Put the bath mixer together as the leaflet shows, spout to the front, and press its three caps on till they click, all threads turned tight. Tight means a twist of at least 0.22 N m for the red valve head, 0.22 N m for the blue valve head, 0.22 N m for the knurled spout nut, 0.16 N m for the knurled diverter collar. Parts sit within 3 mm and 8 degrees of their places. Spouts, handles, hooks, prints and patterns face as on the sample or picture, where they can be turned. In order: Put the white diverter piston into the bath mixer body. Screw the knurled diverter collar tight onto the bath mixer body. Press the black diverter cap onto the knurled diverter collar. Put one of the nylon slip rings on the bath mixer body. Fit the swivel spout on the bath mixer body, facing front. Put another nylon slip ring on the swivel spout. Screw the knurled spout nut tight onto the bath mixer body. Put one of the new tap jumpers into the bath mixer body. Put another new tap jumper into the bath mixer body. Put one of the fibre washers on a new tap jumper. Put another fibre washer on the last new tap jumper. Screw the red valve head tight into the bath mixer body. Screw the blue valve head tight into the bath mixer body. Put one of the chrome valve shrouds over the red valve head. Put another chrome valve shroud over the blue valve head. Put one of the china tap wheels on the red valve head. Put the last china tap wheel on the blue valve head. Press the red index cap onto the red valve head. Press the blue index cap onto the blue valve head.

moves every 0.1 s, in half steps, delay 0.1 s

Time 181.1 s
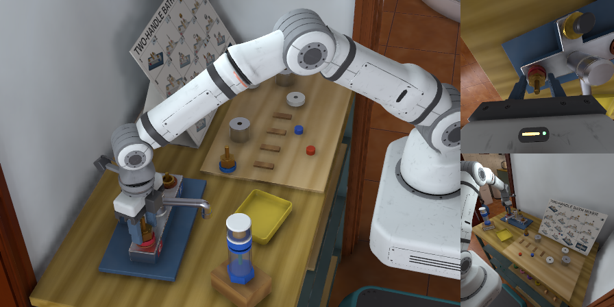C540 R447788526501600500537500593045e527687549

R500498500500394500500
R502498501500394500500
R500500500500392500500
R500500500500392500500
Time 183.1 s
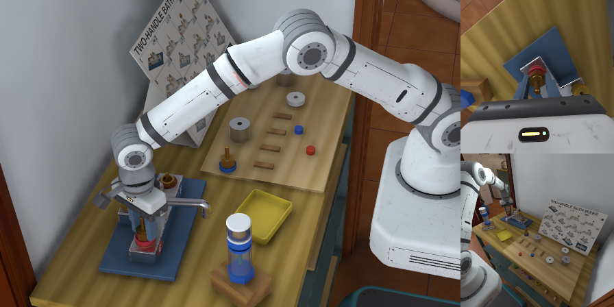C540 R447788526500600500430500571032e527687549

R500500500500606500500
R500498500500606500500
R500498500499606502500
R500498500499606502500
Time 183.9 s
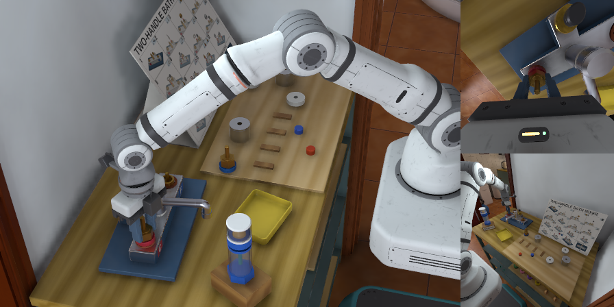C540 R447788526500600500567500575032e527688548

R501498503499606502500
R501498503499606502500
R501498503499606502500
R501498503499602502500
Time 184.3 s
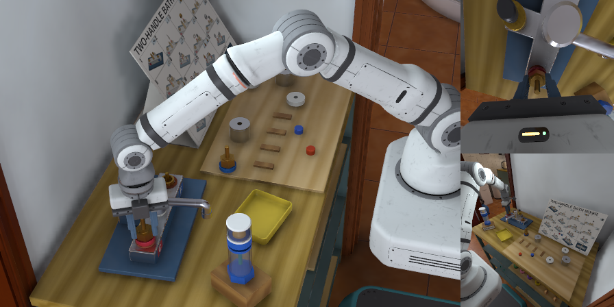C540 R447788526500600500600499509032e527688548

R501498503499582502500
R501498503499560502500
R501498503500540500500
R501498503500526500500
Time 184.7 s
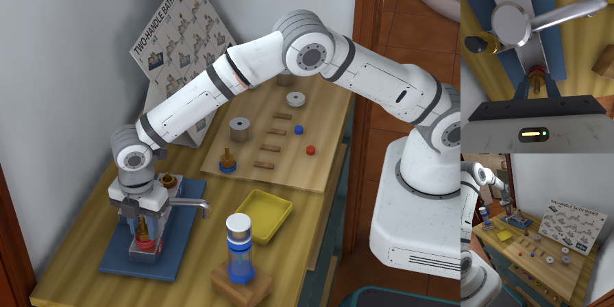C540 R447788526500600500590500457032e527688548

R502498501500514500500
hold
hold
R502498501500504500513
hold
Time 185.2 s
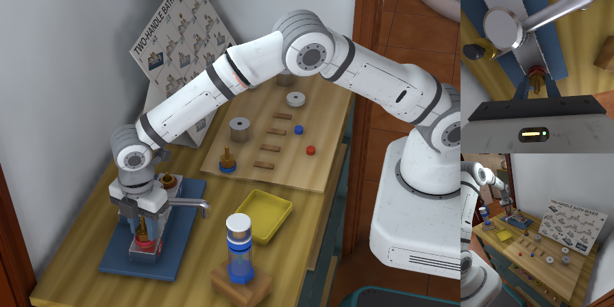C540 R447788526500600500587500451032e527688548

hold
hold
R500496500
R500472500
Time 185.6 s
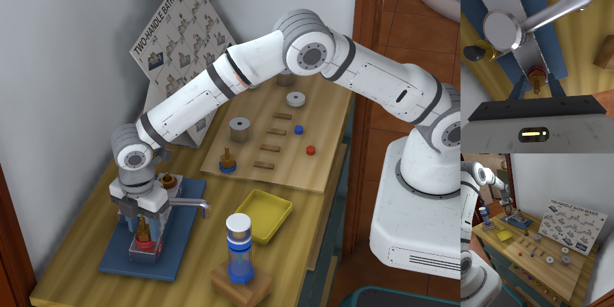C540 R447788526500600500586500449045e527687549

R501444503500498500500
R505420507500484500500
R511414517500466500503
R524434539500442500500
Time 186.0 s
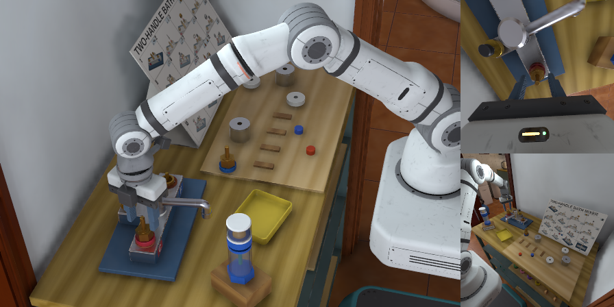C540 R447778527500600500588500453045e530684550

R540462561500422500500
R546482573500412500500
R547492576500410500500
R547498576501408498500
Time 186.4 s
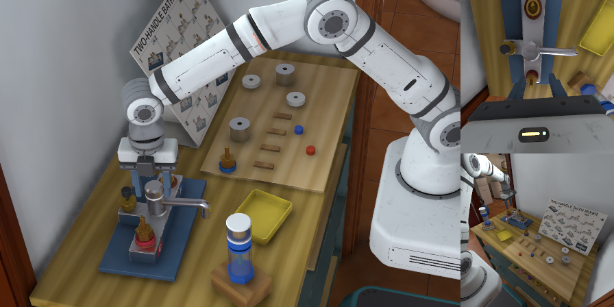C540 R454768538500600500600500501048e538674556

R547500576503408499500
R549500577502410501500
R549500577500410500500
R549500577501410498500
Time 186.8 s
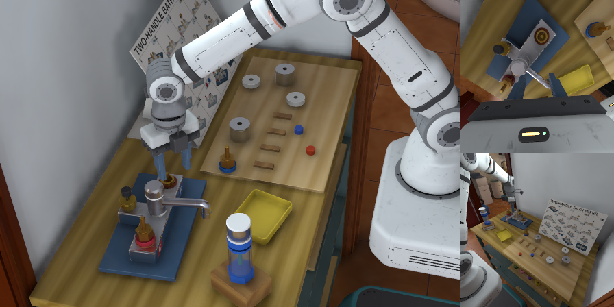C540 R464768553499600500579501561048e547667563

R546500578501408498500
R547502576503408499500
R547506576503410499500
R548514574501410498500
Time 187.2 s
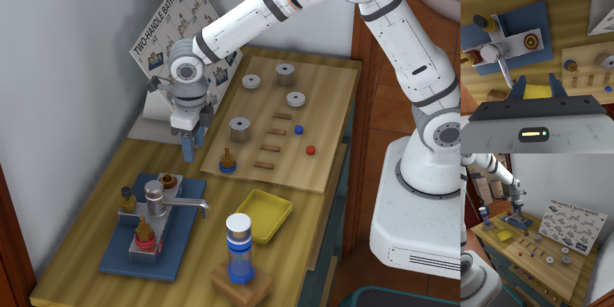C540 R474768569500600499526501596048e554662570

R546522573500408500500
R544534570500408500500
R538542564503412499500
R529548550503422499500
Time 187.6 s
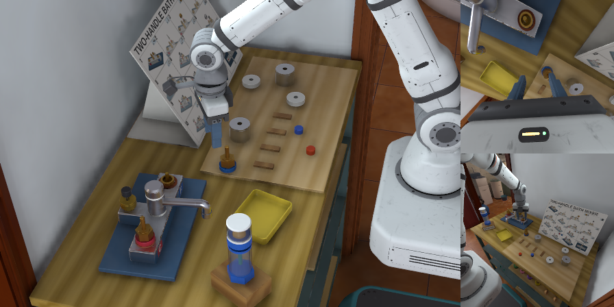C540 R483773584500600499463501593048e558660575

R521544537500436500500
R513528518500462500500
R505510507
hold
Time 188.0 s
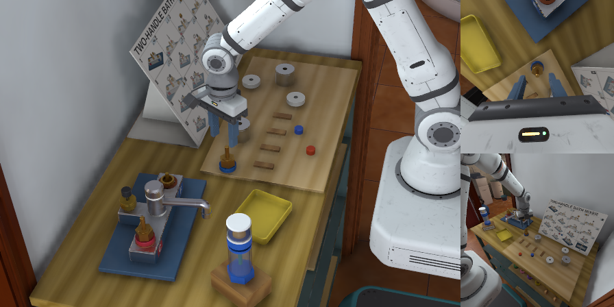C540 R488781593500600499427501568048e557661579

hold
R504518502500520500500
R506540506500538500500
R506560506500532500500
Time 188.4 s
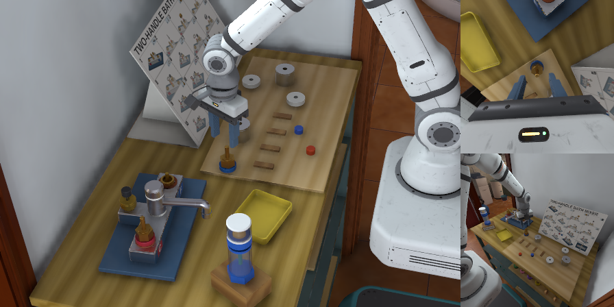C540 R488782593500600500429500571048e556661579

R503568504
R501564498
R501550498
R500528500
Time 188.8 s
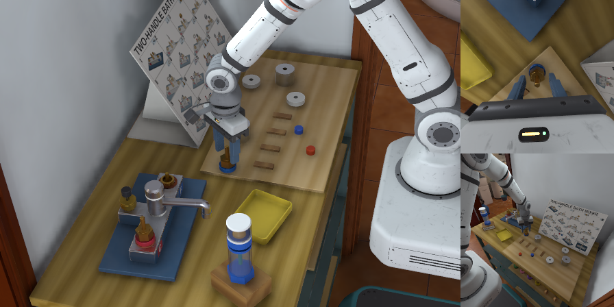C540 R489795593500600500440500580048e549666581

hold
hold
hold
hold
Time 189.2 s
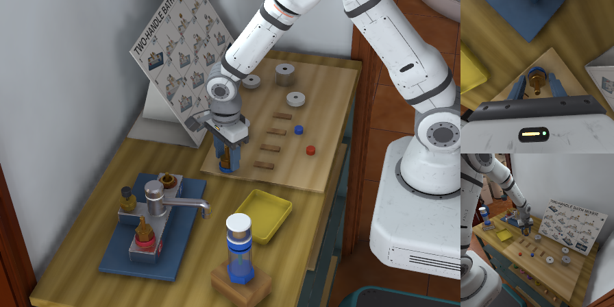C540 R489799593500600500440500580048e546668582

R500498500500500500472
hold
hold
hold
hold
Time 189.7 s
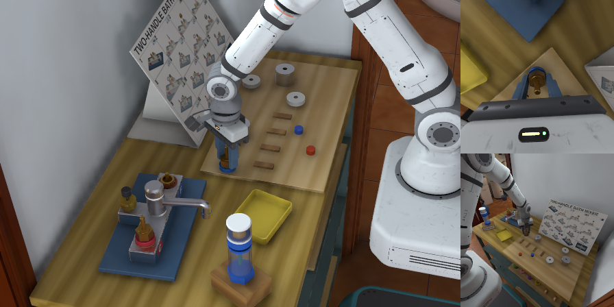C540 R489799593500600500440500580032e546668582

hold
R500496500500498500500
R498478499500484500500
R497454496500464500500
R490440492500440500500
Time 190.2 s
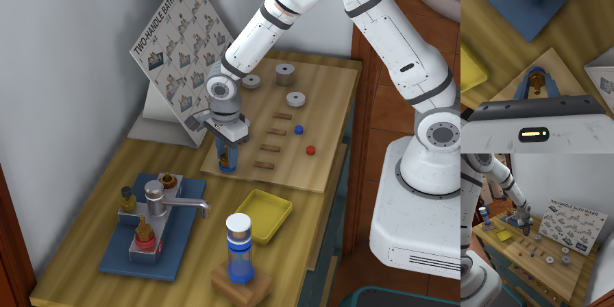C540 R489798593500600500436500577032e547667581

R481436485500422500500
R469444478500414500500
R460450473500412500500
R456460469500412500500
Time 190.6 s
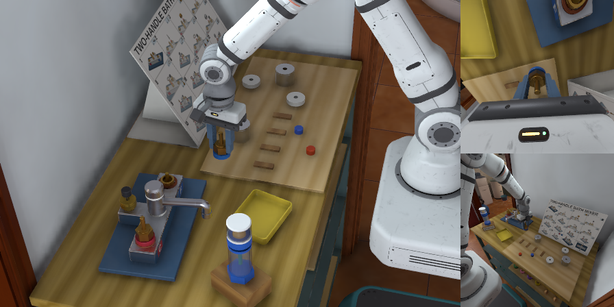C540 R485785591500600500407500537032e552663579

R450466466500412500500
R450472463500412500500
R447476464502412501500
R446480461500412500500
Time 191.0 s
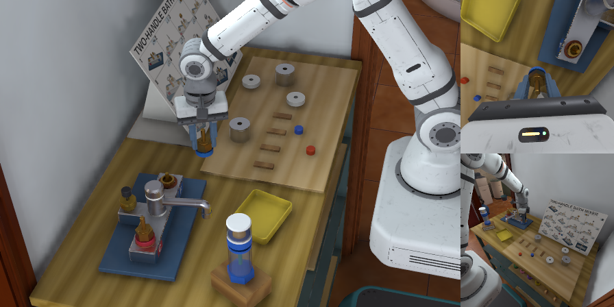C540 R475778584501600500403500475032e550665576

R446484461500412500500
R443490462500412500500
R445496463499414502500
R452508467499422502500
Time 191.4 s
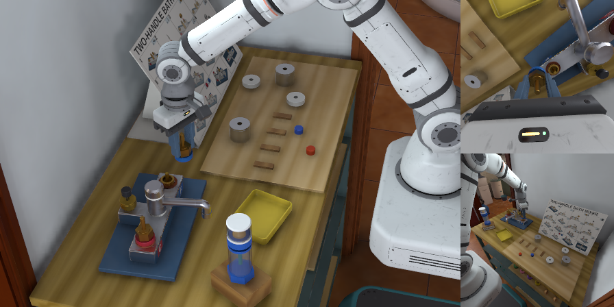C540 R464775576501600500437501423032e544669572

R463518473500434500500
R479516484500458500500
hold
hold
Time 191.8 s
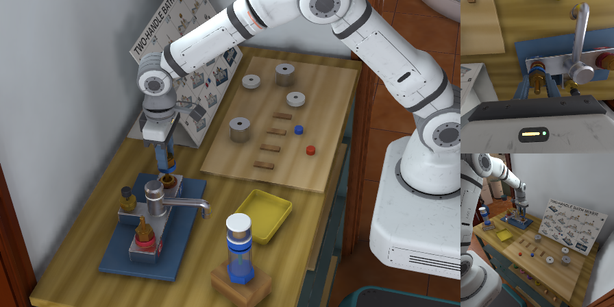C540 R456778570501600500478500403032e537674570

hold
R501512498
R501526498
R501536498
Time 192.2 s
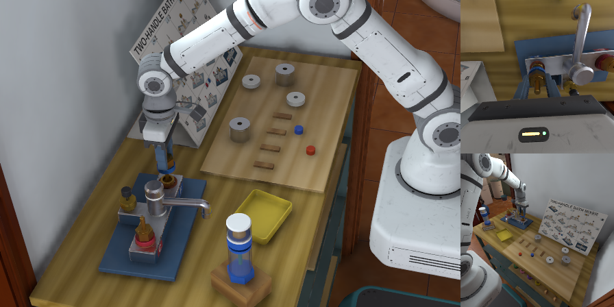C540 R456778570500600500479500402032e537674570

R500534500
R500528500
R500520500
R502510501
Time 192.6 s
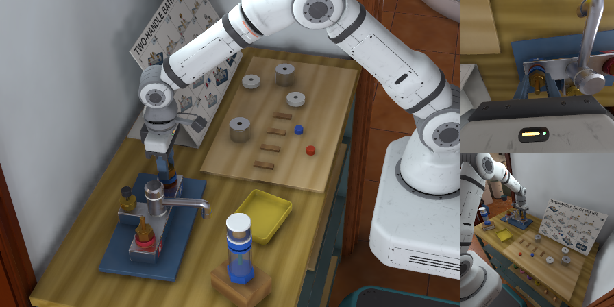C540 R456785570500600500479500402032e534677570

R503504499
hold
hold
R503504499500542500500
R502504501500586500500
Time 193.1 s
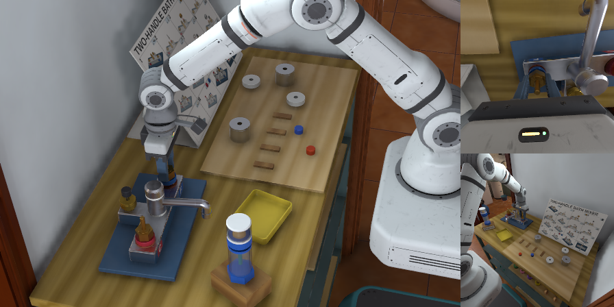C540 R456786570500600500479500402032e534677570

R502504501500610500500
R500504500500612500500
R500504500500612500500
R500504500500610500500
